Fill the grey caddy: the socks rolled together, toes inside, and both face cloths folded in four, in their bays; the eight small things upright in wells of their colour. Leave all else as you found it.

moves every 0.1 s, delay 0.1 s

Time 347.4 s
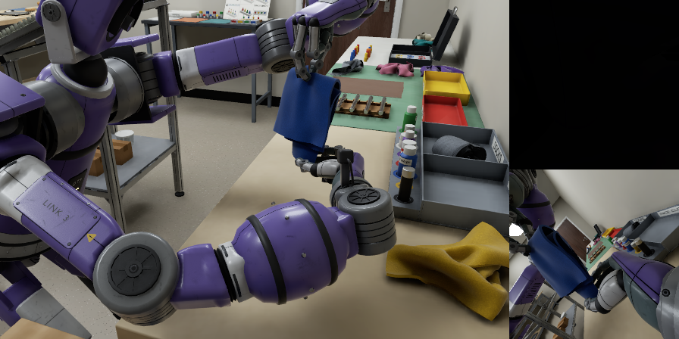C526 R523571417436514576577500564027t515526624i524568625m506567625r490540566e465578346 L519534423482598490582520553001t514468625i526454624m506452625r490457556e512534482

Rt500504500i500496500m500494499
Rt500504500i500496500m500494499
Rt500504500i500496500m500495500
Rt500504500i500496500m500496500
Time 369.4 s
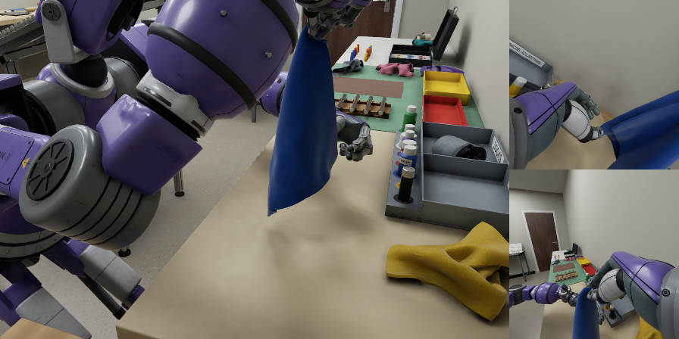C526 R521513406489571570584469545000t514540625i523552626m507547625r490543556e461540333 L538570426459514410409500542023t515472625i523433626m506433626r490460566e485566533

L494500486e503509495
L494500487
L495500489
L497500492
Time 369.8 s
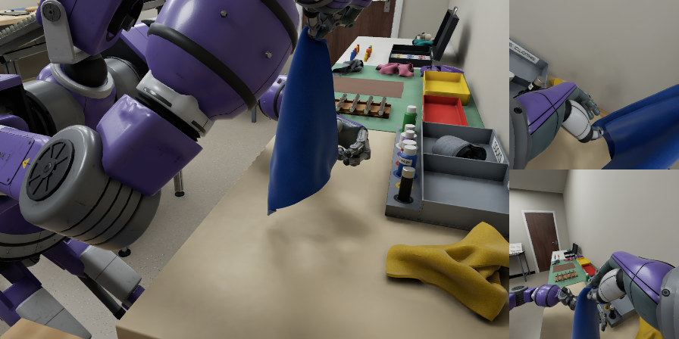C526 R521514406489571570584469545000t514540625i523552626m507547625r490543556e461540333 L535570421459514410409500542023t515472625i523433626m506433626r490460566e486568532

L498500495
hold
hold
hold
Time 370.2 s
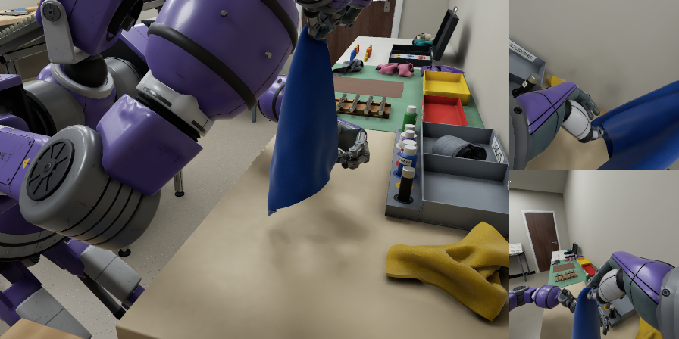C526 R521513406489571570584469545000t514540625i523552626m507547625r490543556e461540333 L535570418459514410409500542023t515472625i523433626m506433626r490460566e487569531

hold
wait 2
Lt500495500i500506500m500505500
Lt500494500m500506500
Li500507500m500506500
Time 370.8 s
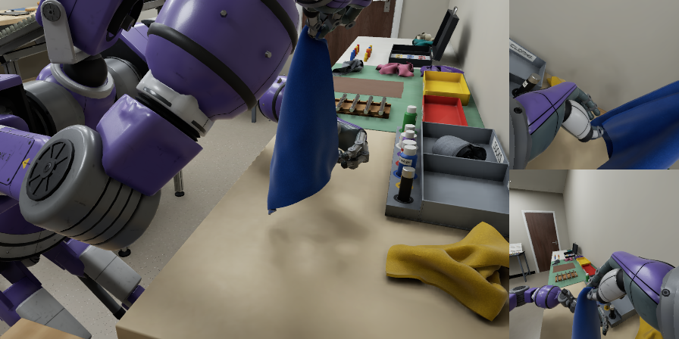C526 R521513406489571570584469545000t514540625i523552626m507547625r490543556e461540333 L535571418459514410409500542018t515470625i524436626m506436626r490460566e487568531

Lt500495500i500507500m500506500
Lt500496500i500507500m500506500
Lt500495500i500507500m500506500
Lt500495500i500507499m500506500
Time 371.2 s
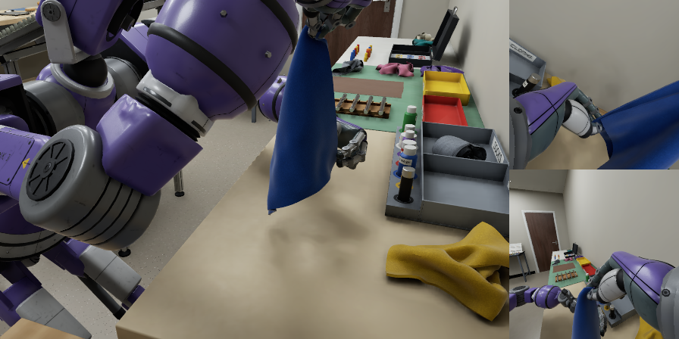C526 R521513406489571570584469545000t514540625i523552626m507547625r490543556e461540333 L535571418459514410409500542003t515463625i524446627m506445626r490460566e487568531

Lt500495500i500508498m500506500
Lt500494500m500507499
Lt500493499
Lt501487496i498506498m499507496
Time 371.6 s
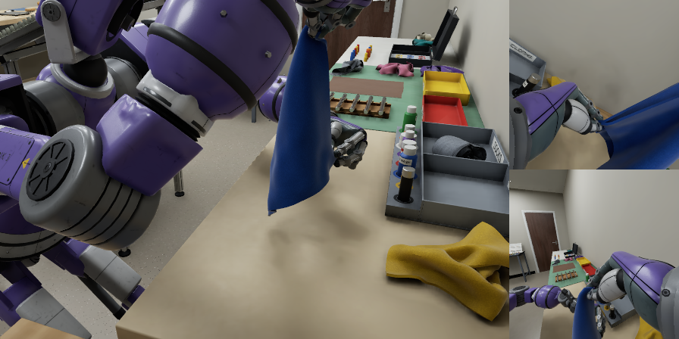C526 R521513406489571570584469545000t514540625i523552626m507547625r490543556e461540333 L535571418459514410409500542000t515463626i525450626m507448627r490460566e487568531

Lt502476490i496511495m498512493r500500497
Lt504466484i494516493m498517490
Lr500500497
Lr500500497
hold
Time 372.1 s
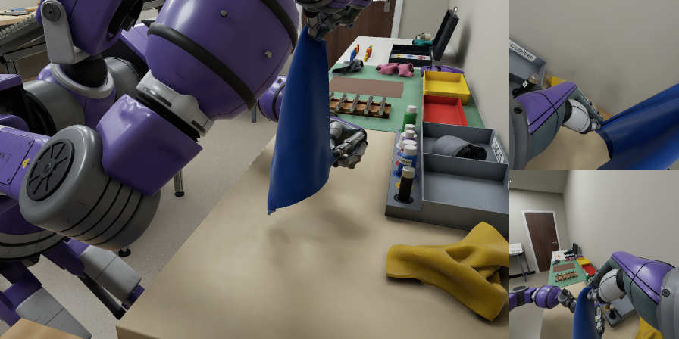C526 R521513406489571570584469545000t514540625i523552626m507547625r490543556e461540333 L535571418459514410409500542000t514460625i523452625m505451626r490460562e487568531

Lr500500497
Lr500499497
hold
Lr500499498
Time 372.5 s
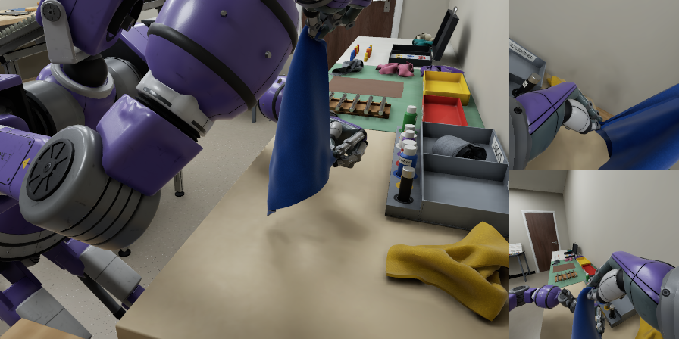C526 R521513406489571570584469545000t514540625i523552626m507547625r490543556e461540333 L535570418459514410409500542000t514459625i523452625m505451626r490459559e487568531

Lr500499498
hold
Lr500499499
Lr500499499
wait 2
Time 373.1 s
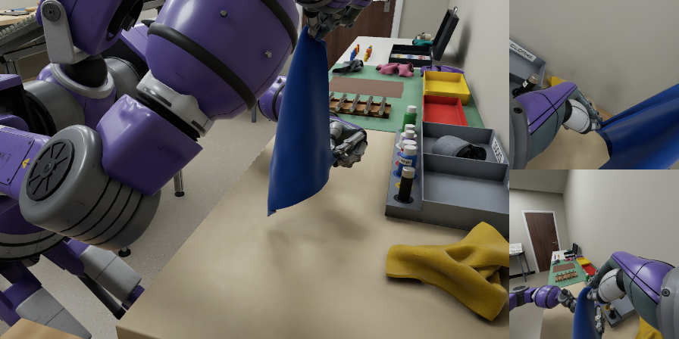C526 R521513406489571570584469545000t514540625i523552626m507547625r490543556e461540333 L535571418459514410409500542000t514459625i523452625m505451626r490457556e487568531

hold
hold
hold
R500501498499499499500 L501498501502500498500
R501501496498499499500 L502496502504500497500
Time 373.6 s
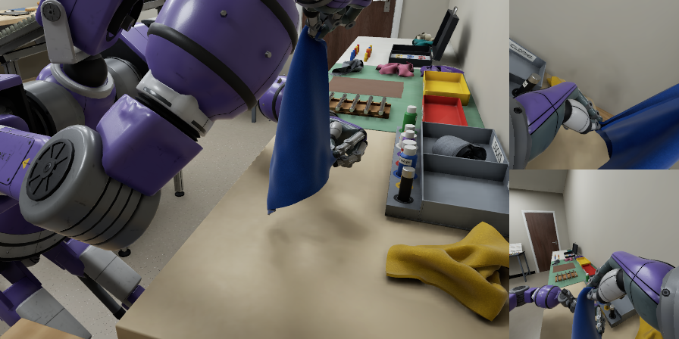C526 R521514406489571569584469545000t514540625i523552626m507547625r490543556e461540333 L535571418459514410409500542000t514459625i523452625m505451626r490457556e487568531

R501502494497499498500 L503493502506501496500
R501503492496498497500 L504491503507501495500
R502503489496497497500 L505488504509501494500
R502503488495497496500e498495498 L506487504511500493500
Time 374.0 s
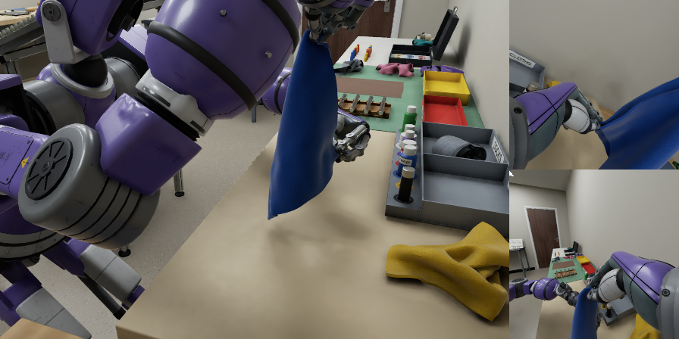C526 R521515403490574566582469548000t514539625i523552626m507547625r490543556e461539333 L536568419459524412410502543000t514460625i523452625m505451626r490457556e488564531

R502504487494497496500 L506486504511500492500
R502504487494497496500 L506486504511501492500
R502505487494497496500 L506486504511501492500
R502505487494497496500 L506486503512500492500
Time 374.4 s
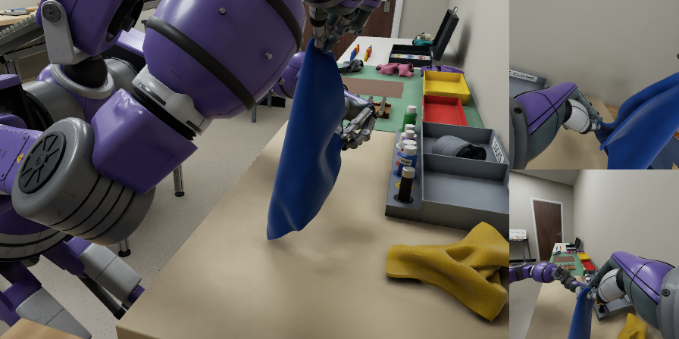C526 R523517396491581559577468555000t514539625i523552626m507547625r490543556e460538333 L539562422462544419411506544000t514460625i523452625m505452625r490457556e491556530

R502505487494497495500 L505486502512500492500
R502505488494497495500 L504486501511500492500
R502506487495497495500 L504485501511500492500
R502506487495497495500 L505485501511500492500
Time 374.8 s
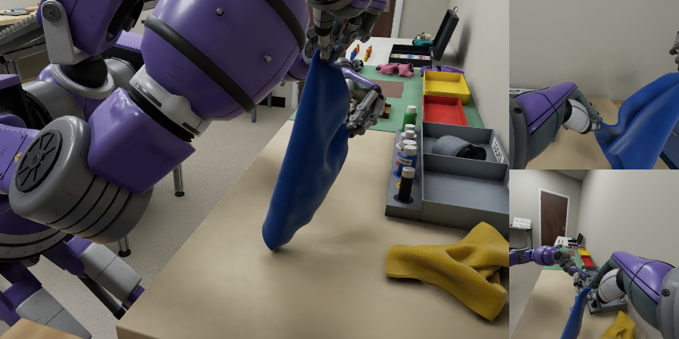C526 R524519390495586551572468562000t514539625i523552626m507547625r490543556e459537332 L541557423469562428411509546000t514460625i523452625m505452625r490457556e494551527

R503506488495498495500 L504485500511500491500e507486492
R503506488495498495500 L503484499511500491500e507484491
R502507487495497495500 L503485499510500492500
R502507487496497495500 L503485498510500492500
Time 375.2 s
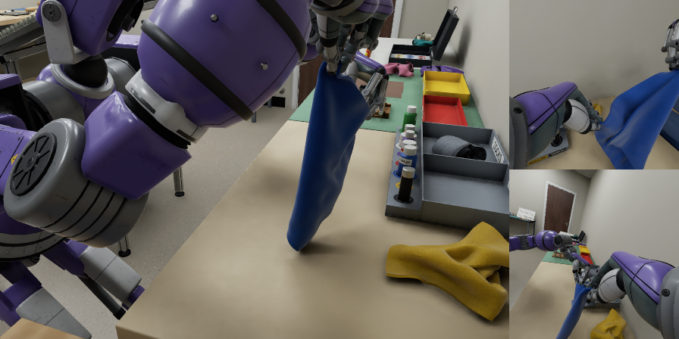C526 R525522385500589545568467566000t514539625i523552626m507547625r490543556e459538331 L543551424477575438413512547000t514460625i523452625m505452625r490457556e496547524

R503508488496497495500 L502485497511500491500
R503508489496497495500 L502484497511500491500
R503507489496497494500 L502485497511500491500
R502507488496497494500 L502485497511500491500
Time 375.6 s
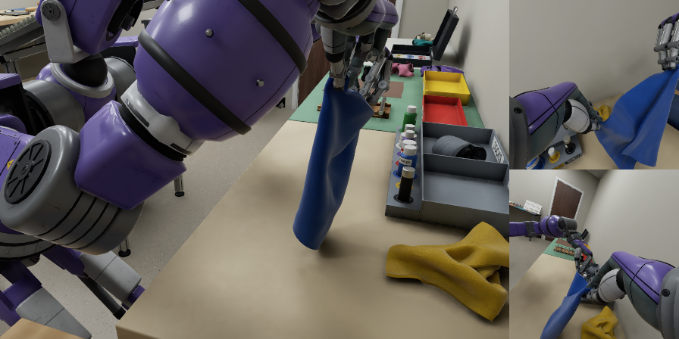C526 R526525380505592539562466571000t514539625i523552625m507547625r490543556e458539330 L545545423487586451414515549000t514460625i523452625m505452625r490457556e499541519

R502508488496497495500 L502485497510500491500
R503508488496498495500 L502485497510500491500
R503508488496498494500 L502485497511500492500
R502507489496497494500 L502486497511500492500
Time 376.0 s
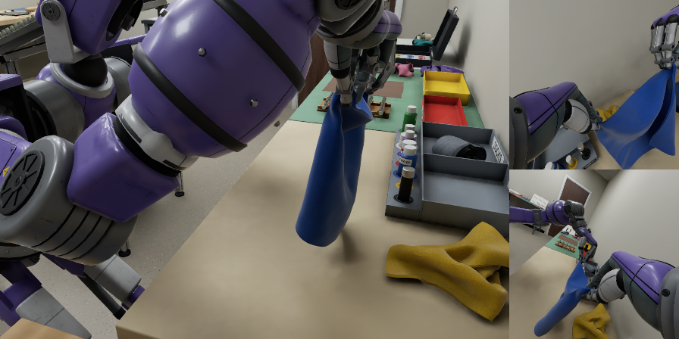C526 R528529374512593533555466576000t515539625i523551625m507547625r490543556e457541328 L547538422501594467417519552000t514460625i523452625m505453625r490457556e502533512

R502506490496497495500 L502487497509499492500e501483489
R502505492497498497500 L501490498507499494500
R502504495498499498500 L501493499505500496500
R501503497499499498500 L501496499503500497500
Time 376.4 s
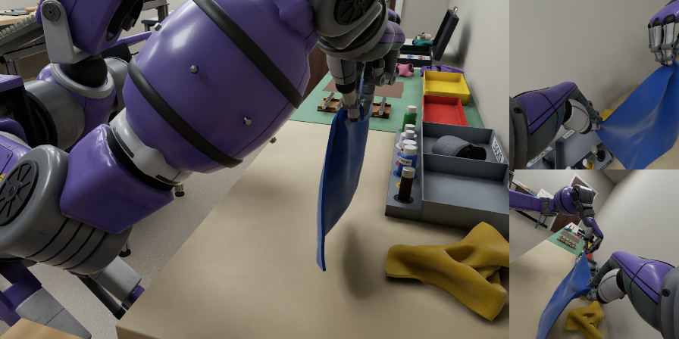C526 R529532370517594530550466579000t515539625i523551625m507547625r490543556e456542328 L547533422510597479418520554000t514460625i523452625m505453625r490457556e503528508

L500498499502500498500
R500500499 L500500500
hold
hold
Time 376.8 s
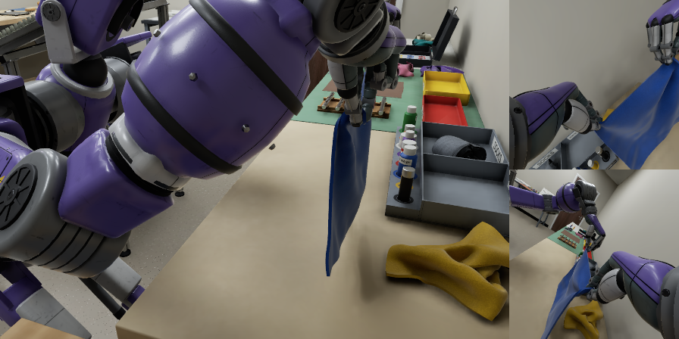C526 R529533369518594529549466580000t515539625i523551625m507547625r490543556e456543328 L548532421513598482419521555000t514460625i523452625m505453625r490457556e503527507

hold
hold
hold
hold
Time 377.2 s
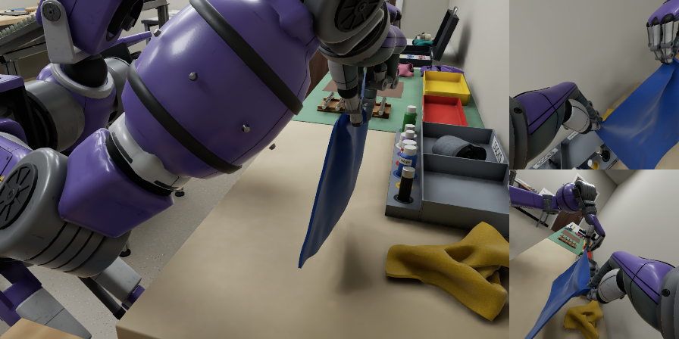C526 R529532369518594529549466580000t515539625i523551625m507547625r490543556e456543328 L548532422513598482419521555000t514460625i523452625m505453625r490457556e503527507

hold
hold
hold
hold
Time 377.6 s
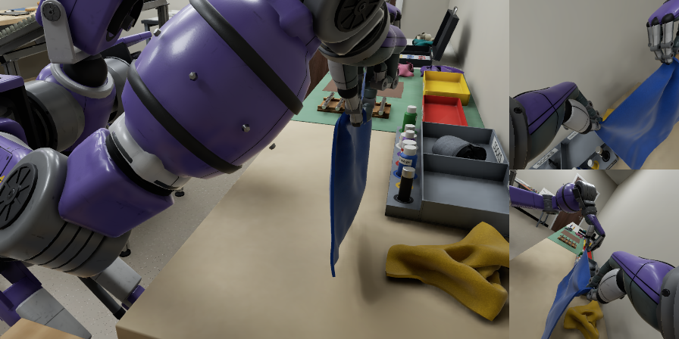C526 R529532369518594529549466580000t515539625i523551625m507547625r490543556e456543328 L548532422513598482419521555000t514460625i523452625m505453625r490457556e503527507

hold
hold
hold
hold
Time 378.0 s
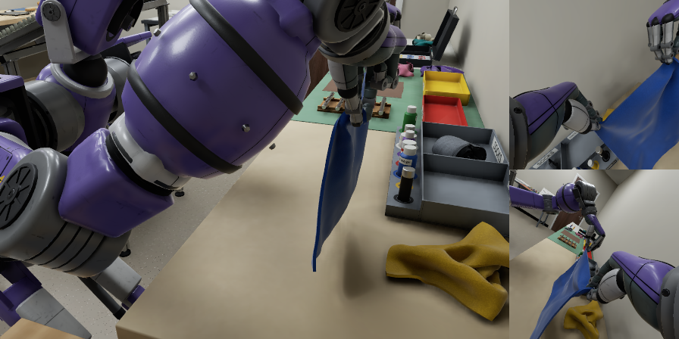C526 R529532369518594529549466580000t515539625i523551625m507547625r490543556e456543328 L548532422513598482419521555000t514460625i523452625m505453625r490457556e503527507

hold
hold
hold
hold
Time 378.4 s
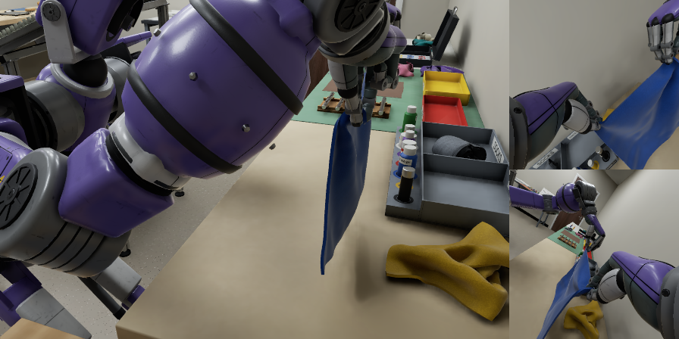C526 R529532369518594529549466580000t515539625i523551625m507547625r490543556e456543328 L548532422513598482419521555000t514460625i523452625m505453625r490457556e503527507

hold
hold
hold
hold
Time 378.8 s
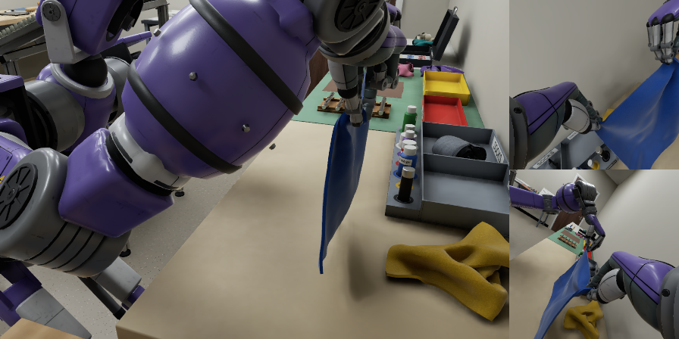C526 R529532369518594529549466580000t515539625i523551625m507547625r490543556e456543328 L548532422513598482419521555000t514460625i523452625m505453625r490457556e503527507

hold
hold
hold
hold
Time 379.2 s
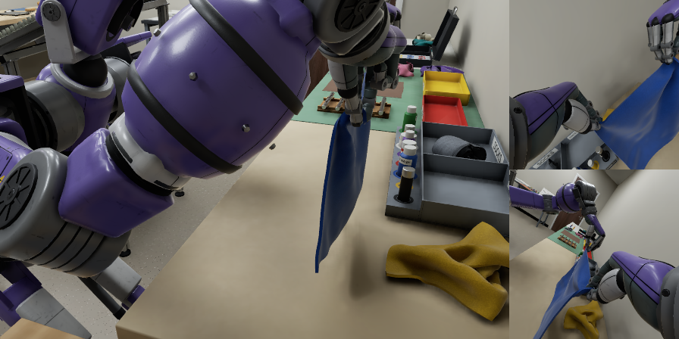C526 R529532369518594529549466580000t515539625i523551625m507547625r490543556e456543328 L548532422513598482419521555000t514460625i523452625m505453625r490457556e503527507

hold
hold
hold
hold
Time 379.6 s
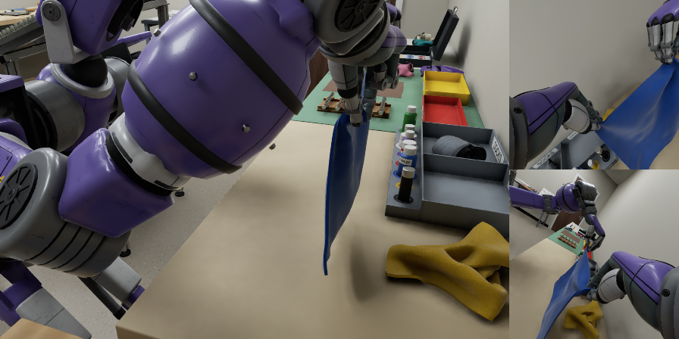C526 R529532369518594529549466580000t515539625i523551625m507547625r490543556e456543328 L548532422513598482419521555000t514460625i523452625m505453625r490457556e503527507

hold
hold
hold
hold
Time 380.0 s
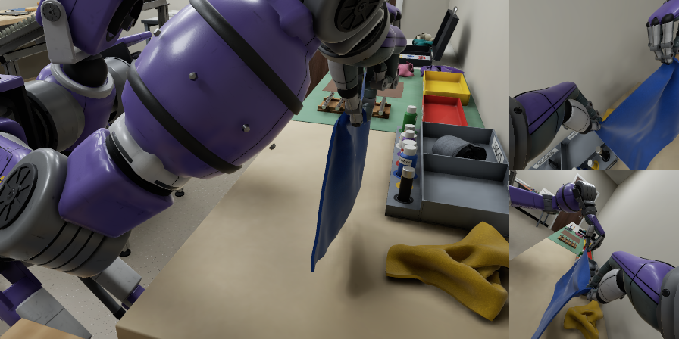C526 R529532369518594529549466580000t515539625i523551625m507547625r490543556e456543328 L548532422513598482419521555000t514460625i523452625m505453625r490457556e503527507

hold
hold
hold
hold
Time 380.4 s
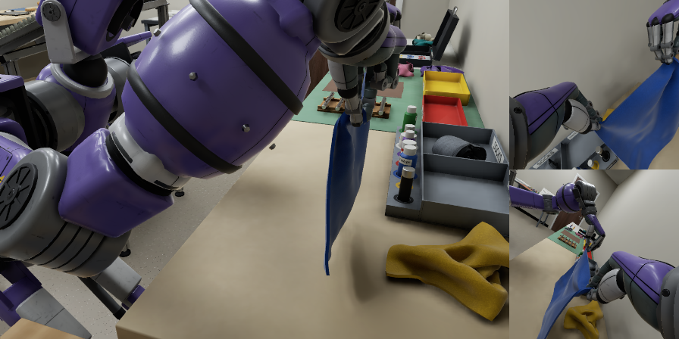C526 R529532369518594529549466580000t515539625i523551625m507547625r490543556e456543328 L548532422513598482419521555000t514460625i523452625m505453625r490457556e503527507

hold
hold
hold
hold
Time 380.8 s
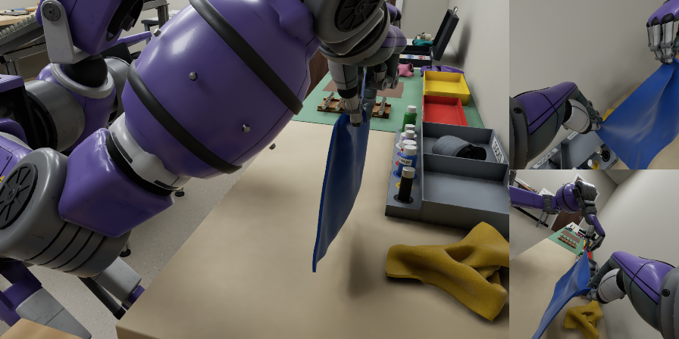C526 R529532369518594529549466580000t515539625i523551625m507547625r490543556e456543328 L548532422513598482419521555000t514460625i523452625m505453625r490457556e503527507

hold
hold
hold
hold
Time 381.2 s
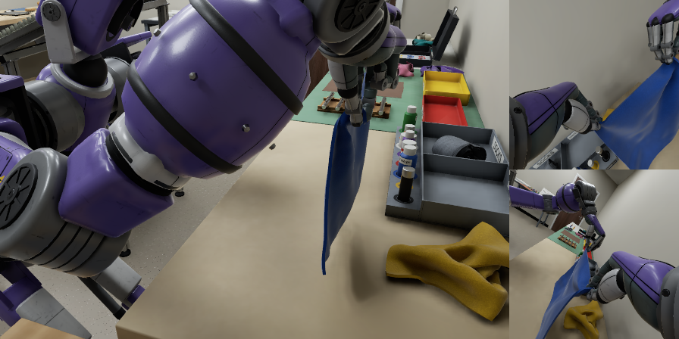C526 R529532369518594529549466580000t515539625i523551625m507547625r490543556e456543328 L548532422513598482419521555000t514460625i523452625m505453625r490457556e503527507

hold
hold
hold
hold
